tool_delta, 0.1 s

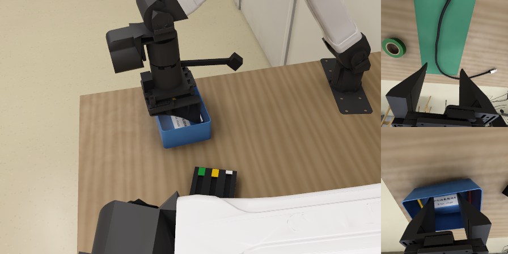R -16 569 609, 4 100 1, 25 0 -97, 52. L -6 491 120, -2 100 0, 6 0 -100, 75. Camera 599, -3 71 70, 100 4 0

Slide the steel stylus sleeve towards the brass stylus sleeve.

R509500508500500500500
